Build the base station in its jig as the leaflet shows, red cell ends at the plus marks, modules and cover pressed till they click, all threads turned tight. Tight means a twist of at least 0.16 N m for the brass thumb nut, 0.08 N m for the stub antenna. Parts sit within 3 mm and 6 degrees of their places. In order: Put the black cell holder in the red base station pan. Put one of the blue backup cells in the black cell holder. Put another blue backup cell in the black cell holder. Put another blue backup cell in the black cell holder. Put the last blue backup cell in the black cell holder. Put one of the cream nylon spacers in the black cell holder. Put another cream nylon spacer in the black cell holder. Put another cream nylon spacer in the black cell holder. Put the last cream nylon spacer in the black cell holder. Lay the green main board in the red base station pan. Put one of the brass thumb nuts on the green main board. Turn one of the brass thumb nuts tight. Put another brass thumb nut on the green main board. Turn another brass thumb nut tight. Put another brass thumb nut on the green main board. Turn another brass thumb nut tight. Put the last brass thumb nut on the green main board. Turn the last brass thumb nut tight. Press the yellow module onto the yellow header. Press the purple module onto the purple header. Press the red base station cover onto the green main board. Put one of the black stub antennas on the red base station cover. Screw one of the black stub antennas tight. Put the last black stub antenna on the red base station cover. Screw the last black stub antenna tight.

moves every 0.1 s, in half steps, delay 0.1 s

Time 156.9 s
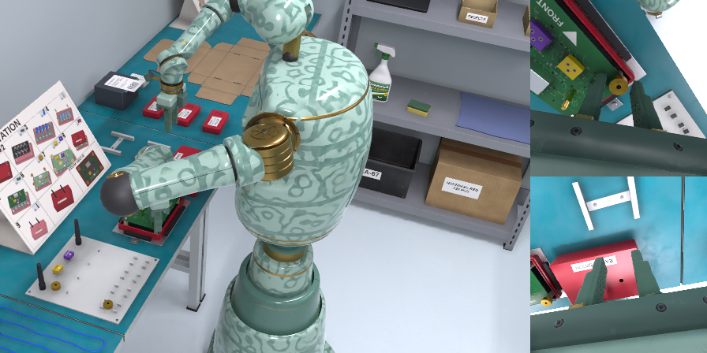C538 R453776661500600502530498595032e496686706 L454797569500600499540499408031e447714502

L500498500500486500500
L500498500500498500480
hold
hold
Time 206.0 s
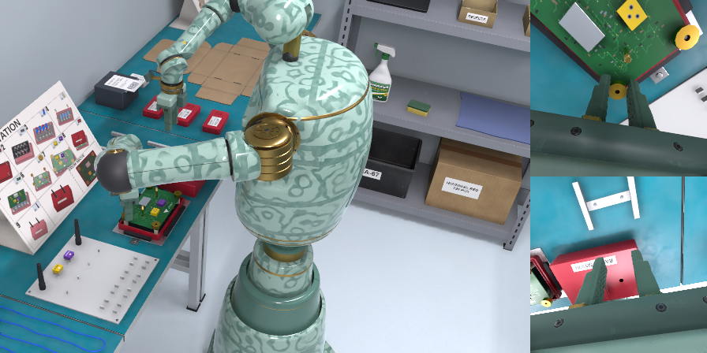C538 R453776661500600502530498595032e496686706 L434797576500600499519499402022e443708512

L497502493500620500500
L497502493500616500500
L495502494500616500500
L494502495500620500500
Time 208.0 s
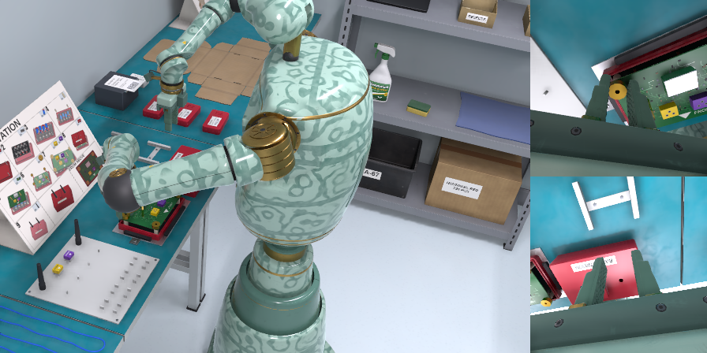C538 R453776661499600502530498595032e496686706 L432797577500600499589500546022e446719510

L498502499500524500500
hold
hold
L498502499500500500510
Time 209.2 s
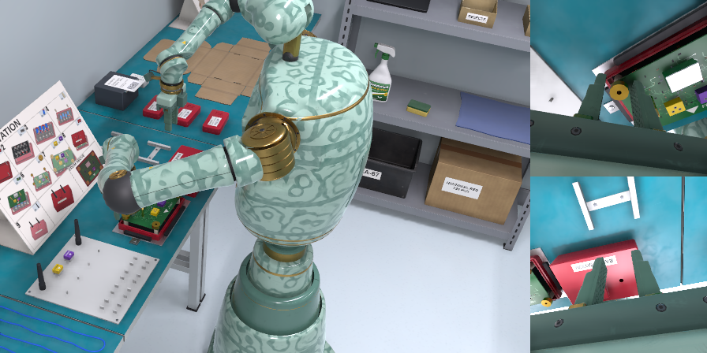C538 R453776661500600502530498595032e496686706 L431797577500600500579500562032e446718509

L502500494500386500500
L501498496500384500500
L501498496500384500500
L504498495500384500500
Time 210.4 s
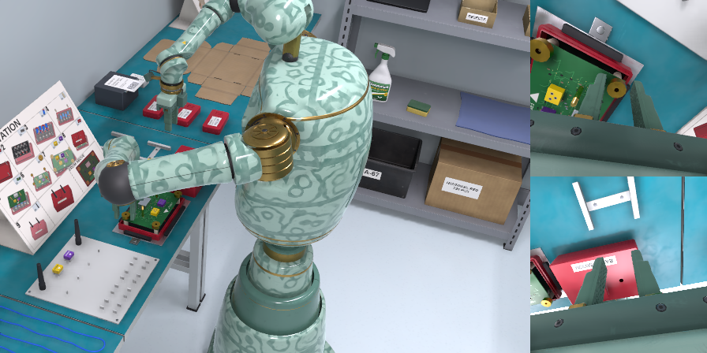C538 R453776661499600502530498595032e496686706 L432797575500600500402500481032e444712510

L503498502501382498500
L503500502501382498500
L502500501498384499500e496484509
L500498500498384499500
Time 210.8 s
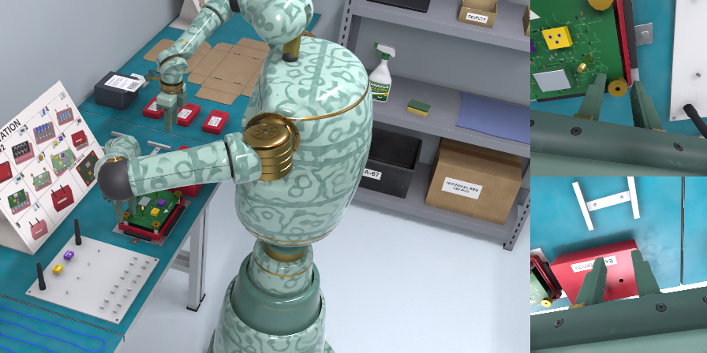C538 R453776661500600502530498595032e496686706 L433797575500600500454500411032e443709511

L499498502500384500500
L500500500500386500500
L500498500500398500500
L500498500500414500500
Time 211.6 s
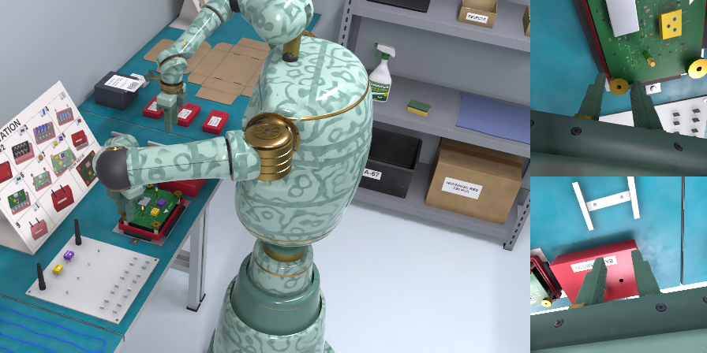C538 R453776661500600502530498595032e496686706 L432797576500600499574499433032e443706513

hold
L503498500
hold
L500498500500506500500
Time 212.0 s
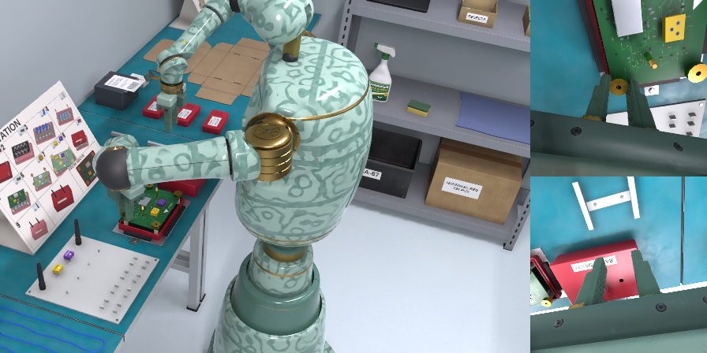C538 R453776661500600502530498595032e496686706 L432797576500600499575499434021e443706513

L500498500502532501500
L500498500502562501500
L500498500500590500500
L500498500500610500500
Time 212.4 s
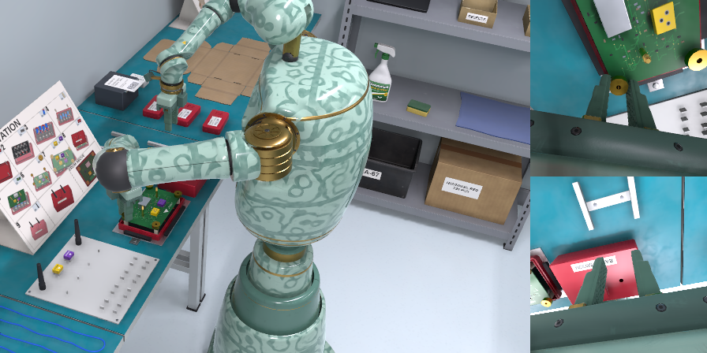C538 R453776661500600502530498595032e496686706 L432797576500600500549500413021e443707512

L500498500502616501500
L501498498502616501500
L501498498500616500500e501504498
L500498500499616502500
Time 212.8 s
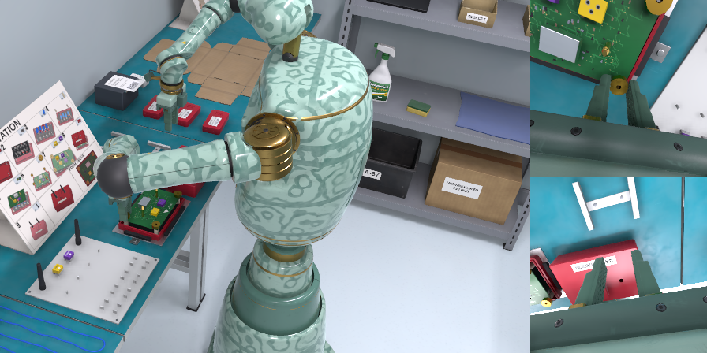C538 R453776661500600502530498595032e496686706 L432797576500600500463500407021e444710511

L500498500499616502500
L500498500500616500500
L500500497500618500500
L500500497502616501500
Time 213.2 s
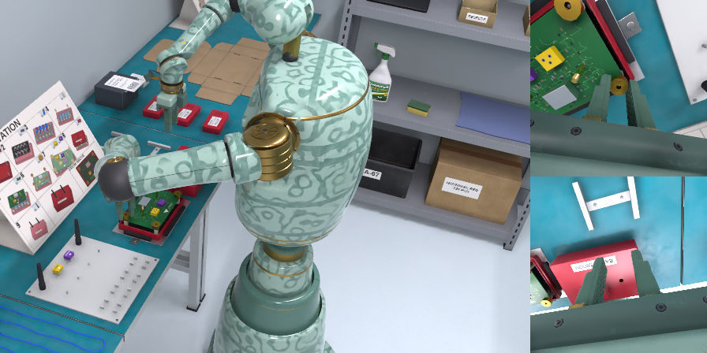C538 R453776661500600502530498595032e496686706 L432797576500600499404500471020e444712510

L500500497502614501500
L498500499500616500500
L498500499499618502500
L498500499500618503500e501502498
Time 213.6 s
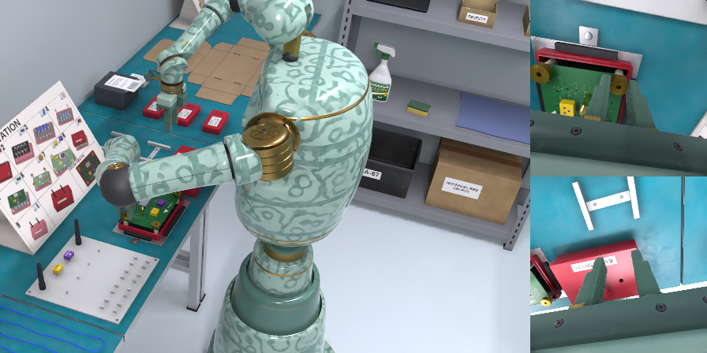C538 R453776661499600502530498595032e496686706 L433797576501600500417501556020e445715509

L498500499502618501500
L498500499500616503500
L498500499500616503500
L497500500500616500500
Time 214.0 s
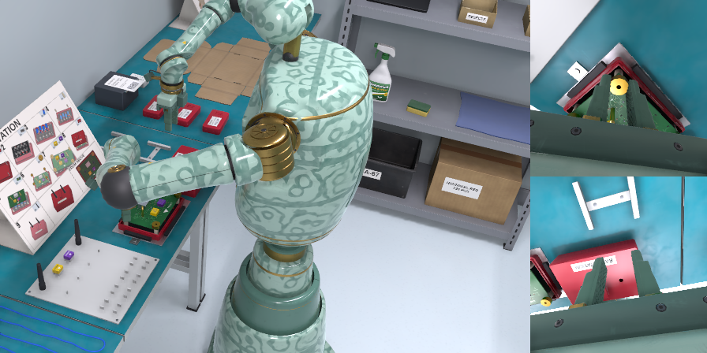C538 R453776661499600502530498595032e496686706 L433797576500600500493500600020e446716509

L497500500500616500500
L497500500502614501500
L497500500502602501500
L497500500502586501500
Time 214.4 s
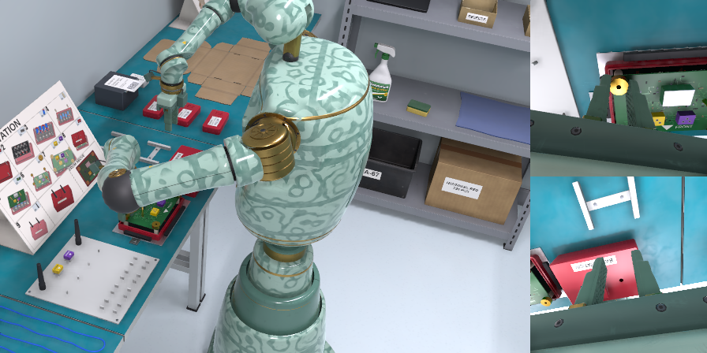C538 R453776661499600502530498595032e496686706 L433797575501600499565500576020e446718508

L497500500502564501500
L497500500502544501500
L497500500502524501500
hold
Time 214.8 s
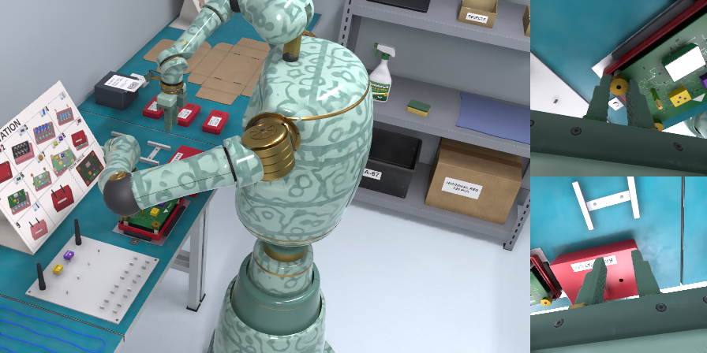C538 R453776661499600502530498595032e496686706 L433797575500600499595500532020e447719508

hold
L497500500502498501511
hold
L502500501500494500500
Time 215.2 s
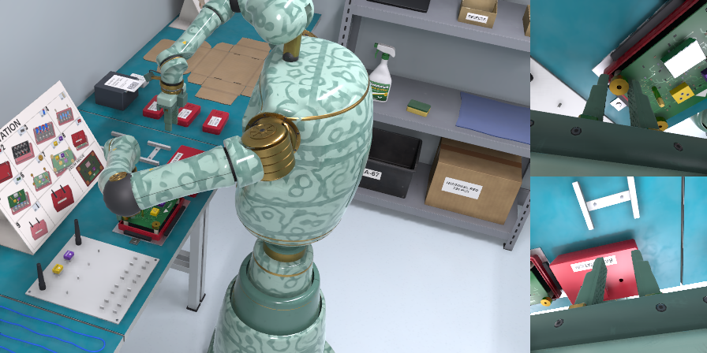C538 R453776661499600502530498595032e496686706 L432797575500600499595500531031e447719508

L502498501500468500500
L502498501500436500500
L501500498500408500500
L501500498500392500500e496486502
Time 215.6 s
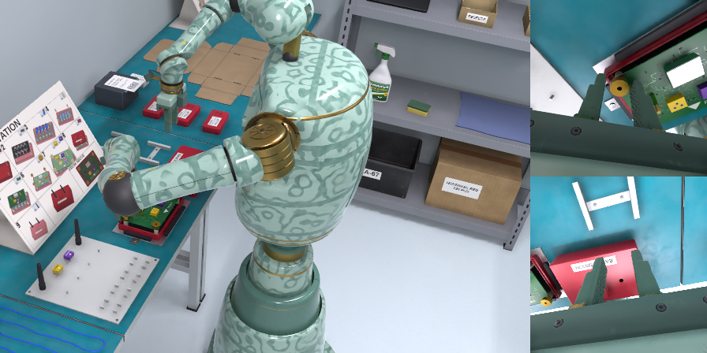C538 R453776661500600502530498595032e496686706 L432797576500600499579500561031e446718508

L502498501500386500500
L502498501500384500500
L503500500500382500500
L500498500500384500500
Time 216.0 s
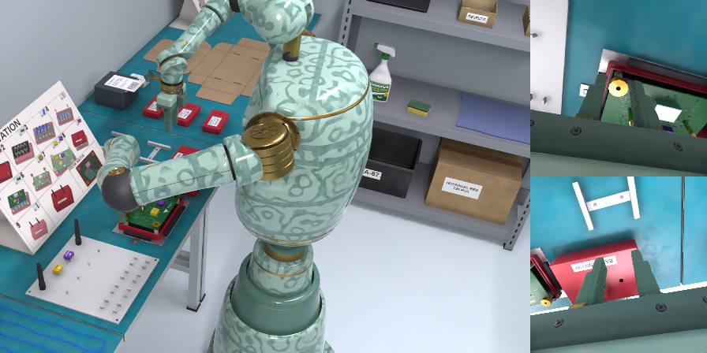C538 R453776661499600502530498595032e496686706 L432797576500600500514500599031e446716509

L500498500500384500500
L502500501500382500500
L502500501500382500500
L500498500500382500500e494486505
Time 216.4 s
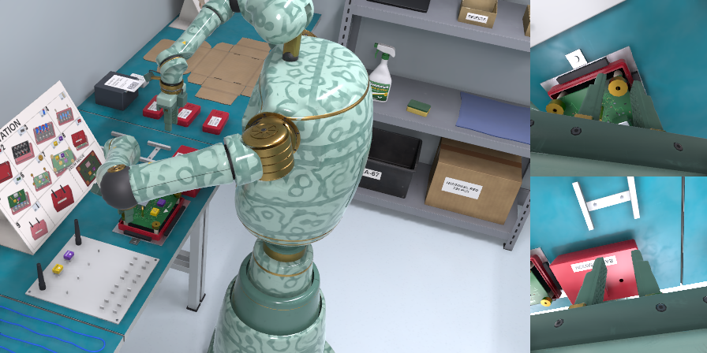C538 R453776661500600502530498595032e496686706 L432797576500600500424500565031e445715509

L501498498500384500500
L501498498501384498500
L503498500501382498500
L501500498498384499500
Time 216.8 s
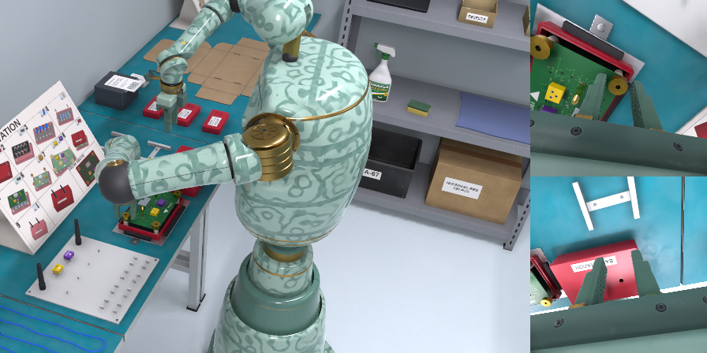C538 R453776661499600502530498595032e496686706 L432797575500600500402500480031e444712510

L500500500498386499500
L502498501500382500500
L502498501500382500500
L500500500500384500500e497484508
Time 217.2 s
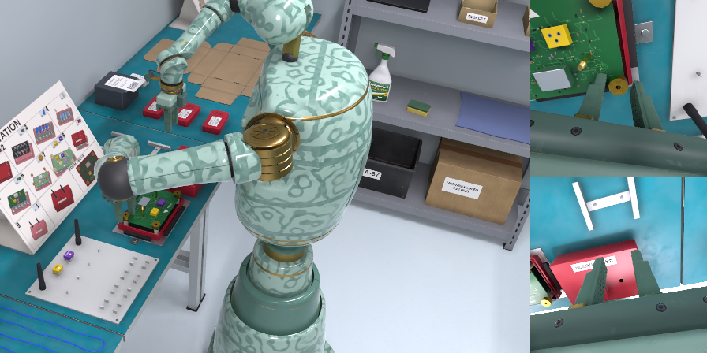C538 R453776661500600502530498595032e496686706 L432797576500600499444499417031e444710511

L500500500500386500500
L502498501500386500500
L503498500500398500500
L501498498500414500500
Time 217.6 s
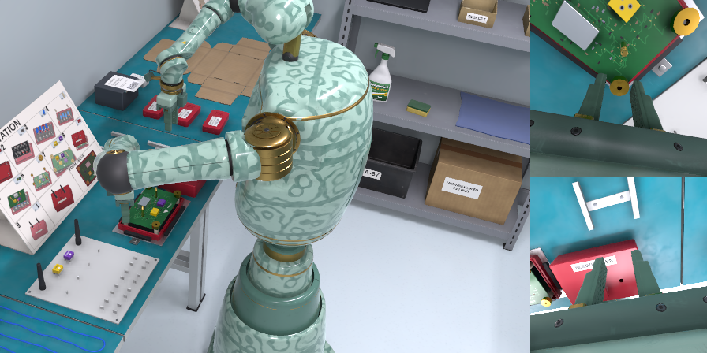C538 R453776661500600502530498595032e496686706 L432797576500600499530499404031e443708512

L501500498500436500500
L500500500500456500500
L500498500500478500500
L502498501500494500480
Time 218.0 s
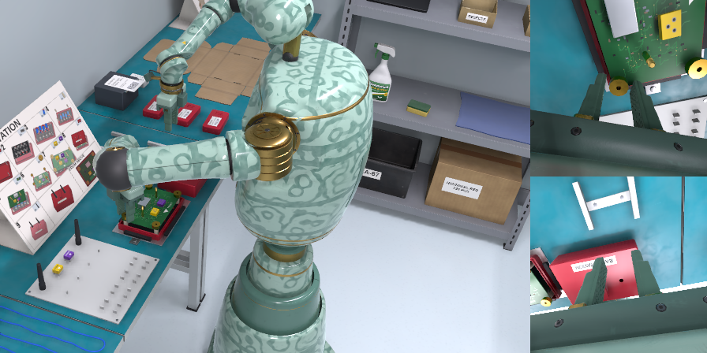C538 R453776661500600502530498595032e496686706 L432797576500600499574499433031e443706513

hold
hold
hold
L500500500502506501500
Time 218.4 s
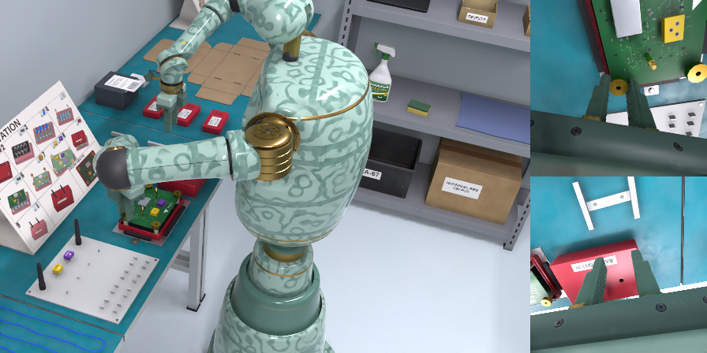C538 R453776661500600502530498595032e496686706 L432797575500600499575499434022e443706513

L500500500502532501500
L500500500502564501500
L500500500502590501500
L500500500500608500500
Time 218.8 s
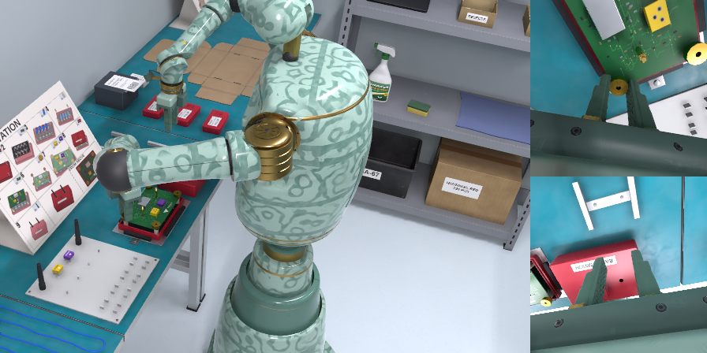C538 R453776661500600502530498595032e496686706 L432797575500600499539499408022e443708512

L500500500500614500500
L500500500500616500500
L500500500500616500500
L500500500500614500500
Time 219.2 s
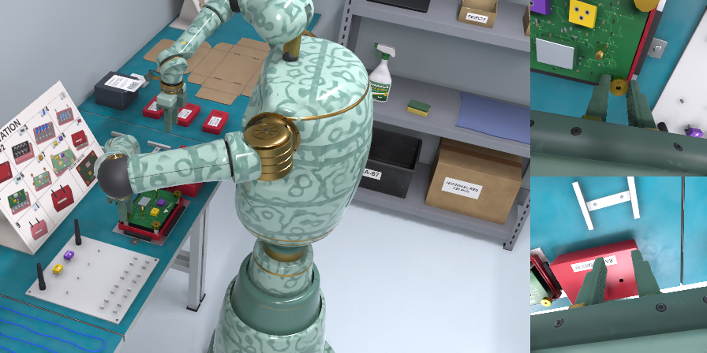C538 R453776661500600502530498595032e496686706 L432797575500600499463499407022e444710511

L500500500500616500500e501506498
L499500502500616500500
L499500502500616500500
L500500500500618500500
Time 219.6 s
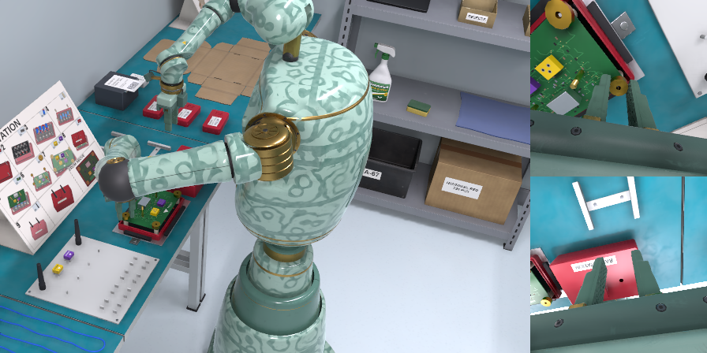C538 R453776661499600502530498595032e496686706 L432797575500600499402500482022e444712510

L500500500501616498500
L500500500501616498500
L500500500500616500500
L500500500502616501500
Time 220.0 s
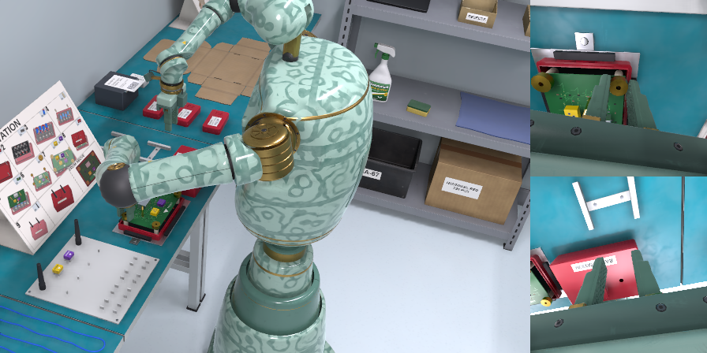C538 R453776661500600502530498595032e496686706 L432797576500600499424501565022e445715509

L500500500502616501500e501504498
L500500500502616501500
L500500500502618501500
L500500500502618501500
